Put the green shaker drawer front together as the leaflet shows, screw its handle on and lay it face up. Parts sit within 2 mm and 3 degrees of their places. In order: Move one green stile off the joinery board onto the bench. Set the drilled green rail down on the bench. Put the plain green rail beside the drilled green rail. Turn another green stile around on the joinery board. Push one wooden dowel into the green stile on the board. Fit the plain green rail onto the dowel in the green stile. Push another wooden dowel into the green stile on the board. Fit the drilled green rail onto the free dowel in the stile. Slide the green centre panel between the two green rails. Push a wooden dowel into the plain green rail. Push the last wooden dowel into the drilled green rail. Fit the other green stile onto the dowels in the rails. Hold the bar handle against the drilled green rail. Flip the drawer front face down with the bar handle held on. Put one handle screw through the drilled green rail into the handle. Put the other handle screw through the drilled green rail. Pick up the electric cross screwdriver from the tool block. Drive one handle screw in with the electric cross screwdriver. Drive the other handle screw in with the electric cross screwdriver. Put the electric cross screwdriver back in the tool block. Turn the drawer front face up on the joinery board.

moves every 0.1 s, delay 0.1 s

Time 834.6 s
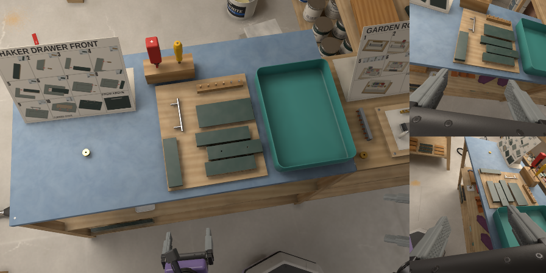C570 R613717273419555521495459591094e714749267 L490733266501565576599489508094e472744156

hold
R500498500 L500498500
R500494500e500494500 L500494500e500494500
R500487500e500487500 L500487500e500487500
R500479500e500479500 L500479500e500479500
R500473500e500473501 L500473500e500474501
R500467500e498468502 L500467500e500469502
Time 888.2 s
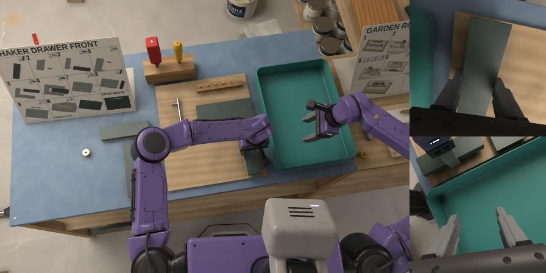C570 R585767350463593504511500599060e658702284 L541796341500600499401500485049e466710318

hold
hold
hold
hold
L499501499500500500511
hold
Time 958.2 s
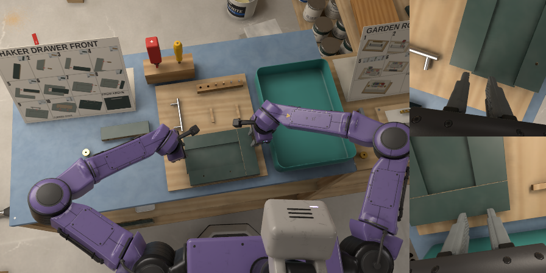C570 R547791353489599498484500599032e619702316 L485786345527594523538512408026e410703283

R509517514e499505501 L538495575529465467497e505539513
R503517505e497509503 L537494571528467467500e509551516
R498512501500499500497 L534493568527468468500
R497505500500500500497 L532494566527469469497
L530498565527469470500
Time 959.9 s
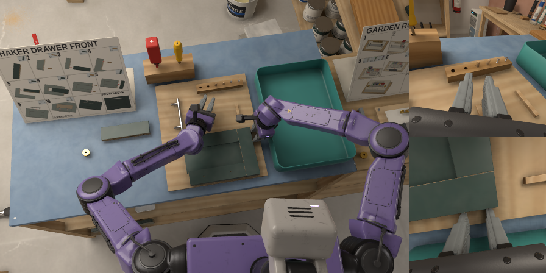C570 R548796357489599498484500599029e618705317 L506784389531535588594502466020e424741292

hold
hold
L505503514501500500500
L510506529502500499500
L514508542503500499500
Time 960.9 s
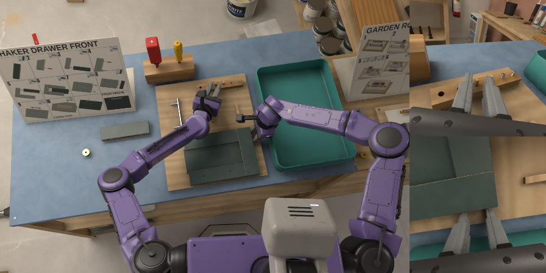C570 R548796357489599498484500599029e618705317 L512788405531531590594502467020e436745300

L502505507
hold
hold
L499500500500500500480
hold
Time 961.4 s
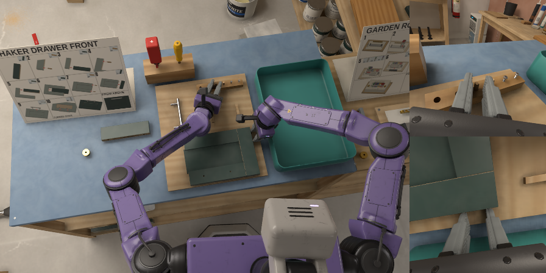C570 R548796357489599498484500599029e618705317 L513790408531531590594502467014e440746301

hold
hold
L500500500
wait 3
L500496500
L500492500
L500485500
L500481500
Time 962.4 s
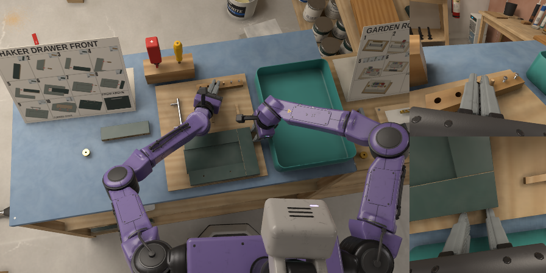C570 R548796357489599498484500599029e618705317 L513789408531531590594502467006e440746302

L501477500
L499476498498498500500
L491478489491487499500e492480505
L479484477481475499500
L469494463471462499500
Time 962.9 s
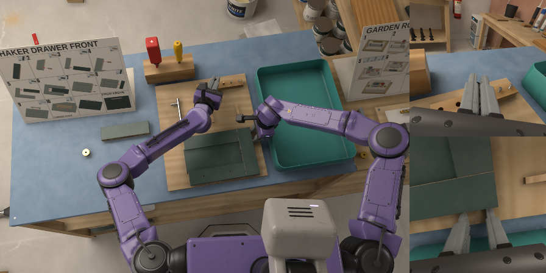C570 R548796357489599498484500599029e618705317 L511779407525535590596500473006e436738304

L461502452463454499500
L459507444459450496500
L460508440459448491500
L463507438461447485500
L466506438464447479500
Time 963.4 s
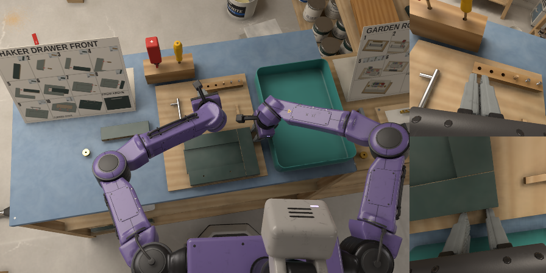C570 R548796357489599498484500599029e618705317 L495780387478575562592496538006e438726308

L469504439468447473500
L472503440472448469500e471513478
L474502443478448465500e460524464
L475501445484448462500
L475499448489447460500
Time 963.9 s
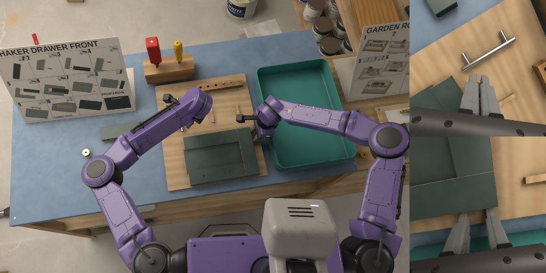C570 R548796357489599498484500599029e618705317 L483781363490599510540495592006e425732298

L476498453492450462500e448520427
L483497467494464472500e463508444
L491498482496480485500
hold
hold
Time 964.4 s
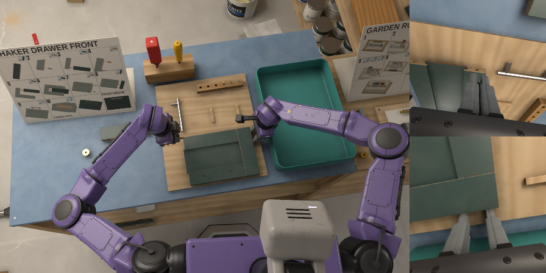C570 R548796356489599498484500599029e618705317 L476780348527596505485499599006e411736279

hold
hold
hold
hold
L496519500e497498495
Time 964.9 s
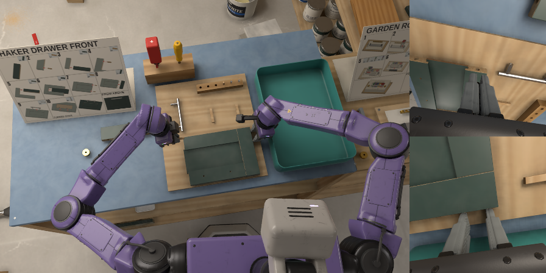C570 R548796356489599498484500599029e618705317 L476781348528596504485500599006e411736279

L491536500e497501493
L489546499
L490541499
L494529499
L497519500501500500500
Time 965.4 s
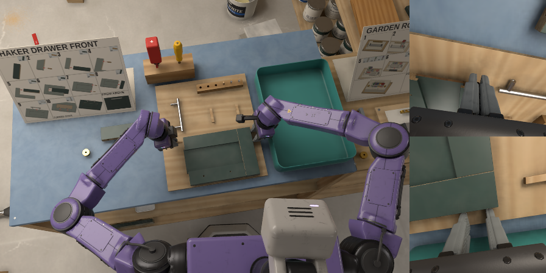C570 R548796357489599498484500599029e618705317 L473793348528596504485501599006e410737276

hold
L500504500
hold
hold
R499501500 L501500500
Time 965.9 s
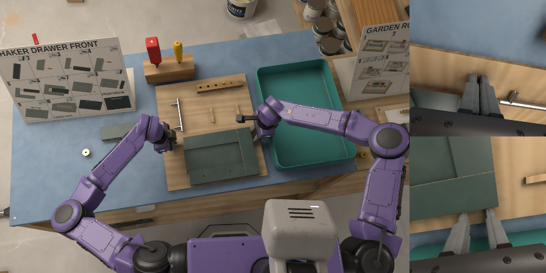C570 R548796356489599498484500599029e618705317 L472797348528596505485500599006e411738276

R498501500 L502499501
hold
hold
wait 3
L502499500500499499500
L505499500500499498500
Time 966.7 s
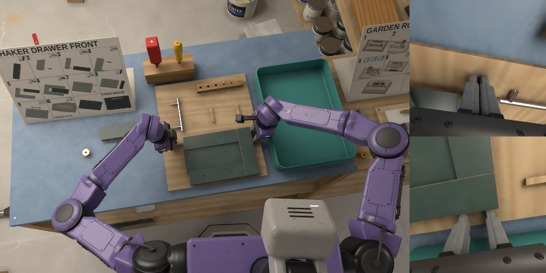C570 R548796356489599498484500599029e618705317 L473797348528596504485500599006e411739276

L507499500
L508500501
L507500501500500499500
L507500501
hold
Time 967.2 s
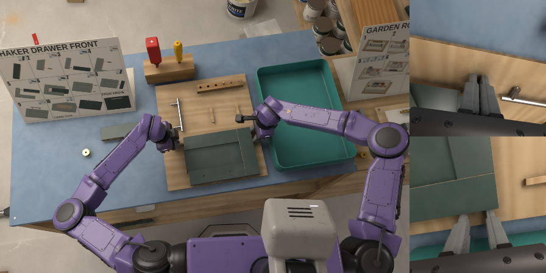C570 R548796356489599498484500599029e618705317 L475797348530595505484500599006e411739277

hold
hold
L505500500
L508500501
hold
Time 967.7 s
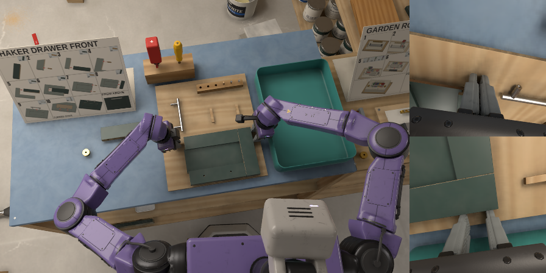C570 R548796357489599498484500599029e618705317 L476797348529595505484500599006e412740277

hold
hold
L504500500500500499513
hold
hold
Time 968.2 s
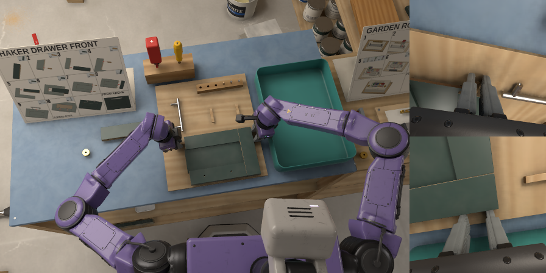C570 R548796356489599498484500599029e618705317 L478797349530595505484500599019e413740278

hold
L498500499500500500500
L485500497500500503500
L473499495500500505500
L472499495499500505500
L482499496
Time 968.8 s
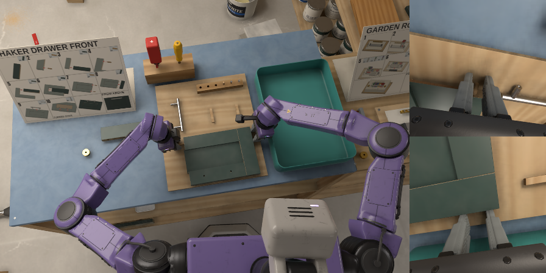C570 R548796357489599498484500599029e618705317 L473797348526596505484500599019e410738276

hold
L498500500500500501500
hold
L500500500500500500481
L500499500500500500500
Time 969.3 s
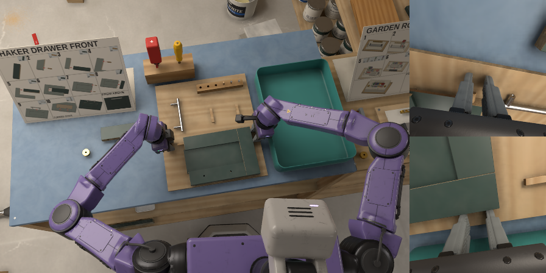C570 R548796357489599498484500599029e618705317 L470797347525597504484500599019e410737275

hold
hold
L504500500
L510500501
L514500502
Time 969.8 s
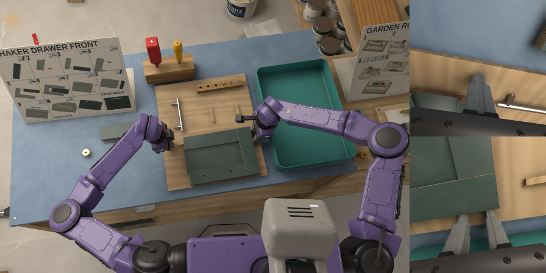C570 R548796356489599498484500599029e618705317 L470797347525597504484500599000e410737275

L515500503
R499500499 L513500503
R496499498 L514501502
R492499496 L516501501
R490499494 L517501501
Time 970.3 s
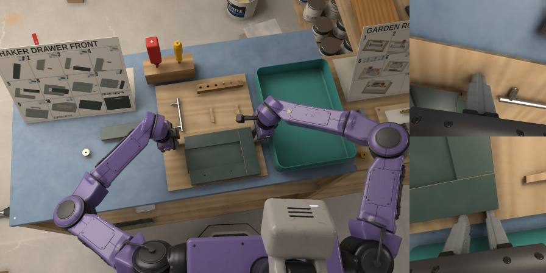C570 R548796356490600498485500599029e618705318 L475796348523597504483500599000e412738279

R488499493 L518501501
R485499493 L518501501e507509505
R484499493 L518501501
L516501501
R500500501500500501500 L500500500500500499510
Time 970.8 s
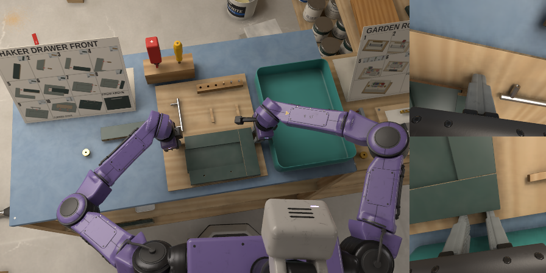C570 R549797355493600499486500599029e617704318 L476796349521598504482500598000e414739280

L500500500500500499505
hold
hold
hold
R497499501499499505500
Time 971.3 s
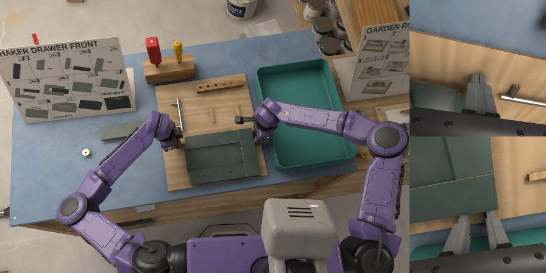C570 R549797356493600499486500599029e617704318 L476796349521598504483500598000e413739280

R495498503499498507500 L499500500
R495498503499498507500 L495501498
L492500497
L490492496
L491481497500501500507
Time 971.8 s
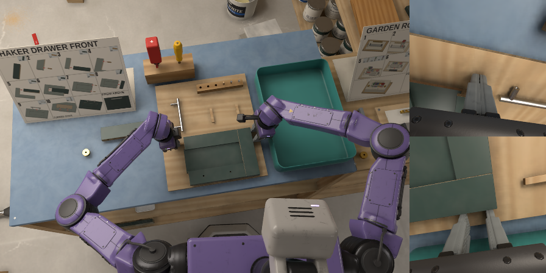C570 R547796356486599498484500599029e619706317 L474796348521598504482500598000e412738279

R501500500 L496470501501506504500
R504500498 L503467507502514509507
R507500487 L512475516503526519500
R508500475 L520486524505537527509
R508500465 L524494530507545533500
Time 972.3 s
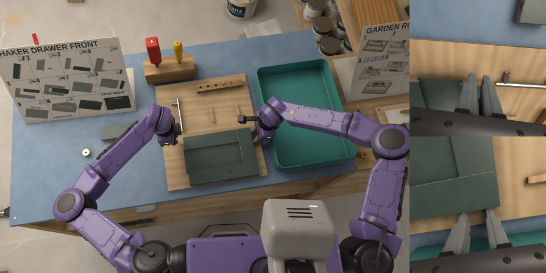C570 R548796354486599498484500599029e620706317 L475786351510599503501496600020e413734283

R508500460 L526497533510548534500
R508499458 L527497535515548533500
R508499457 L528496537520548530500
R507499457 L531495539525549527500
R506500460 L533495540527549524500
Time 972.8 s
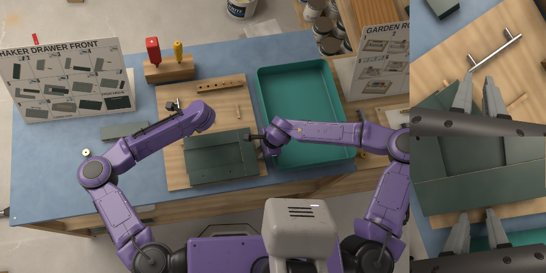C570 R552796336485599498484500599029e630702312 L487784366473590534570495571020e430725304

R502500472 L536494539530549520500
R498500484 L539494539533548515500e498512496
L541493538535549509500
L543494536536549505500
L542497532535547502500
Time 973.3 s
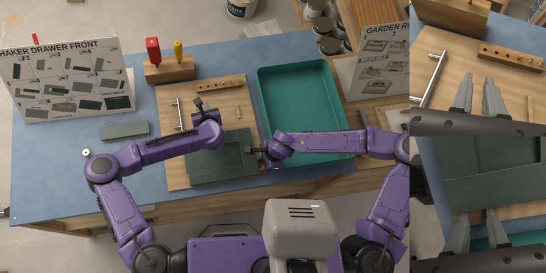C570 R552796329486599498484500599029e631702311 L502782383497558581600495507020e431728303

L539502525531542501500
L527505514521530500500
hold
hold
hold
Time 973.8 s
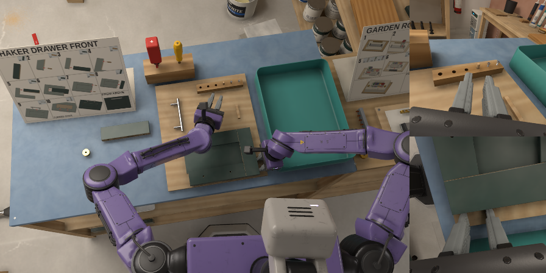C570 R552796329486599498484500599029e631702311 L513782389530534589595499468020e429735300

hold
L500500500
hold
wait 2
L505504514501500500500
L510508529502500500500
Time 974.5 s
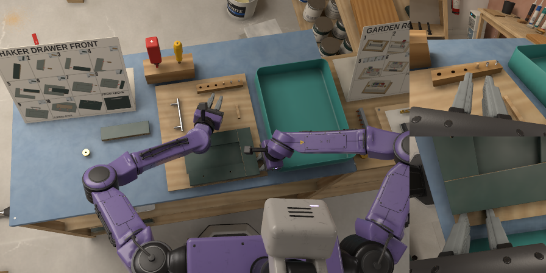C570 R552796329486599498484500599029e631702311 L513783390531533589594499467020e429736299

L515512541503500499500
L515513544503500499500
L513511537
L510509529502500499500
L507508520
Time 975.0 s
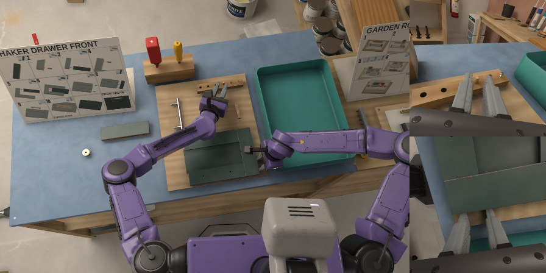C570 R552796329486599498484500599029e631702311 L519787406532530590594499467020e442740306

L505507513
L503505507
L501503503
hold
L500500500500500500480
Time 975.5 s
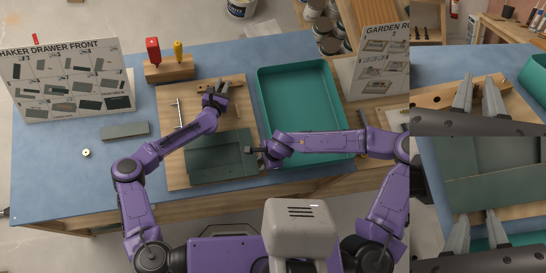C570 R552796329486599498484500599029e631702311 L520789409532529590594499467020e446742306

hold
hold
hold
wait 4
L500496500
L500492500
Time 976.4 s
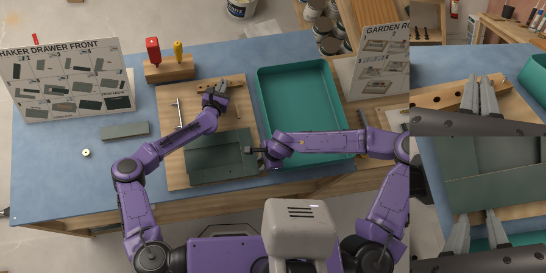C570 R552796329486599498484500599029e631702311 L520789409532529590594499467006e446742306

L499485500
L499480500
L500477500
L498477498499498500500
L492479486492490500500
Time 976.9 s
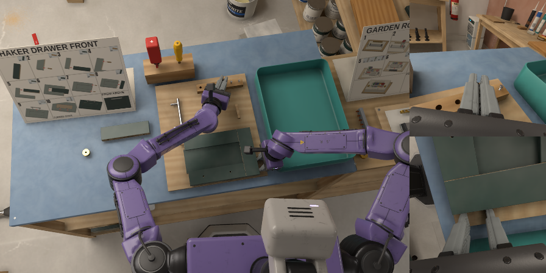C570 R552796329486599498484500599029e631702311 L520783409532529590594499467006e444739307

L483484470484481500500
L473493451475469500500e488466504
L465502436468461499500e494469505
L462508426463456498500e500472506
L462509421462455496500
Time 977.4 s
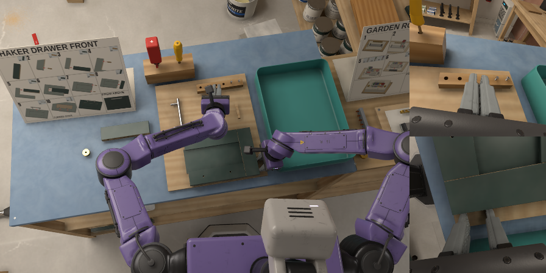C570 R552796329486599498484500599029e631702311 L509778391497557582599493509006e438725309

L464509419462455491500
L466508419465455485500
L469507418467454480500
L470505419470454477500
L473504420473454474500
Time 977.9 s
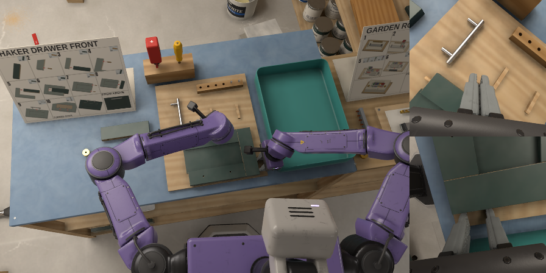C570 R552796329486599498484500599029e631702311 L495781358476591534572493569006e432721306

L475503422477455471500
L476503424482455468500
L477501426487454465500
L477501427491454464500
L478499432492456466500
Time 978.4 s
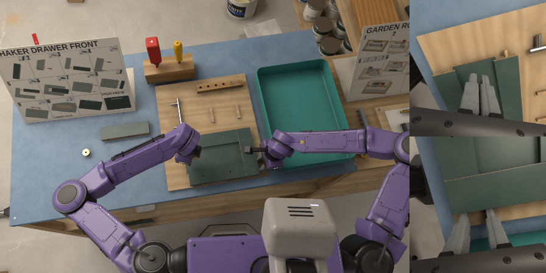C570 R552796329485599497484500599029e631702311 L485782327511599504513494599006e409729279

L485499451494468475500
L493498474
hold
hold
hold
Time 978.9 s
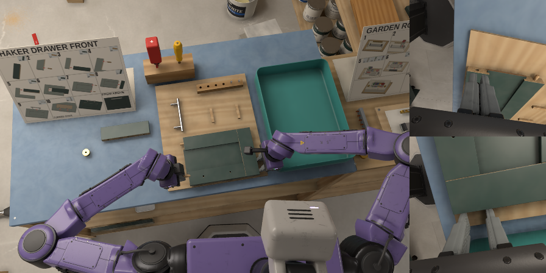C570 R552796329486599498484500599029e631702311 L481782315531595505485500599006e400721258

hold
hold
hold
R500500499 L496518499
R499500498 L492535498
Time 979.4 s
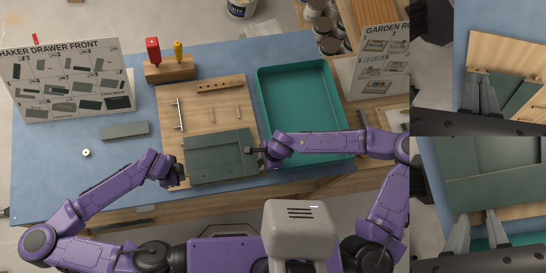C570 R552796329486599498484500599029e631702311 L481782315531595505484500599006e400721258

R499500497 L491543497
L492537497
L497524498
L500513499
R500500500 L502505500
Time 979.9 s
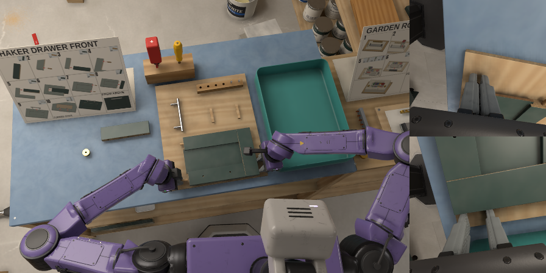C570 R552796328486599498484500599029e631702311 L478796314531595505484500599006e400723257

L501502500
hold
hold
hold
L501500500500501501500
L502500501
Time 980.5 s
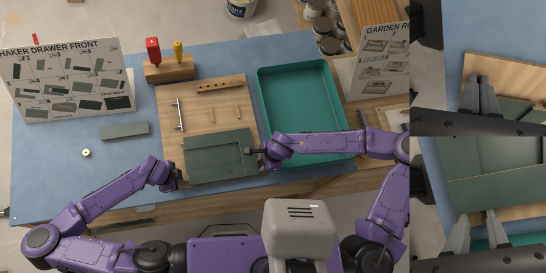C570 R552796328486599498484500599029e631702311 L479797314531595505485500599006e401724258

L504500501
L505499501
L506499501
L507499501
hold
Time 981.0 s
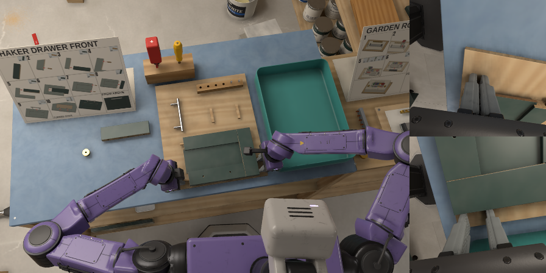C570 R552796328486599498484500599029e631702311 L480797314530595504485500599006e401726260

L504500501
hold
hold
L505500501e502507501
L508500501
hold
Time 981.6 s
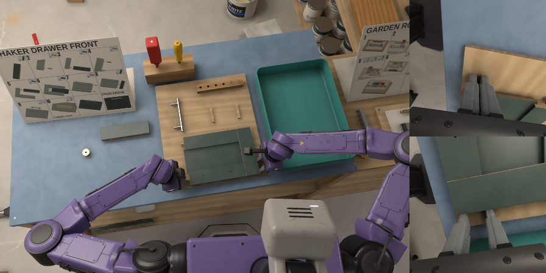C570 R552796328486599498484500599029e631702311 L481797314529596504485500599006e402727260

hold
hold
L504500501500501499513
hold
hold
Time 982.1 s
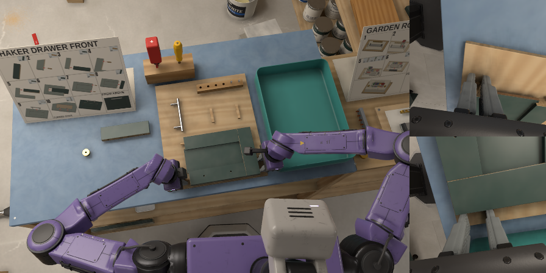C570 R552796328486599498484500599029e631702311 L483797315530595504486500599019e402728261

R499500500500500501500 L500500500
L498500499
L486499497500499501500
L474499495500499502500
L473499496
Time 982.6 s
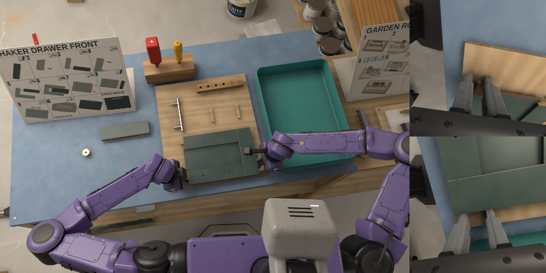C570 R551796328485599498484500599029e631702311 L481797314529596504485500599019e402728260

L482500497500500502500
hold
hold
hold
L500500500500500500481
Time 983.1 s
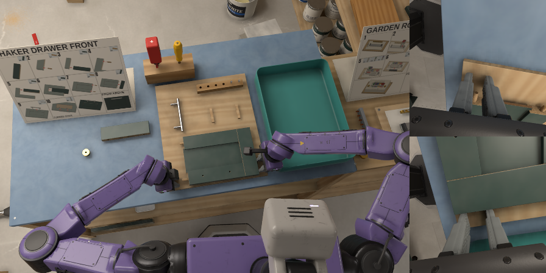C570 R551796328485599498484500599029e631702311 L475797314527596504485500599019e400723256

hold
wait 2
L501500500
L506500501
L512499501
L515499502
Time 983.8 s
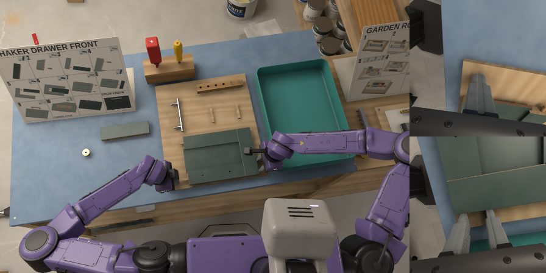C570 R551796328485599498484500599029e631702311 L475797314527596504485500599000e400723256

L515499502
R498499498 L514500502
R494499497 L515500502
R491499495 L516500502
R489499495 L518500503
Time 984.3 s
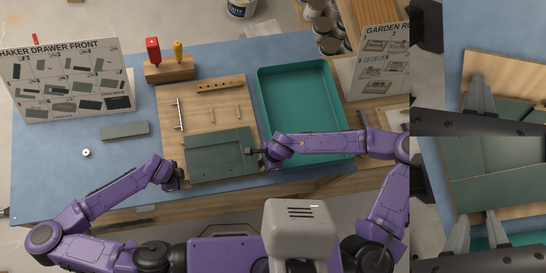C570 R552796328487599498485500599029e631701311 L480797314526597504484500599000e402727261

R486499494 L518500503
R484499494 L518500503
R500500500500500500500 L500500500500500500510
R500500500500500500500 L500500500500500500505
hold
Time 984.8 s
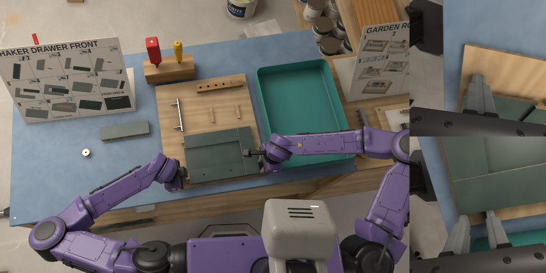C570 R552796327490600498485500599029e629700312 L481796315523597504484500599010e403728263

hold
hold
R498499502500500504500
R496498504500499505500 L499500500
R496498505500499505500 L495500499
